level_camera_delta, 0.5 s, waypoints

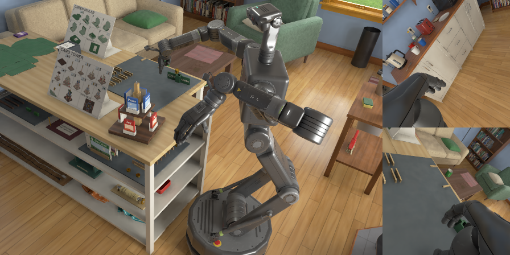R -116 1026 1923, -6 100 0, 0 0 100, 47, tips 14 16 125, 24 77 125, 6 78 126, -10 41 66, -21 39 60. L 54 767 973, 0 100 0, 89 0 45, 96, tips 15 12 123, 21 -106 124, 4 -106 125, -13 -107 122, -28 -104 102. Base. Camera 1183, 4 60 80, 100 -7 0

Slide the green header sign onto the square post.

R613571626499555493499t500500500i500500500m500500500r500500500l500500500 L500500500 B500500500
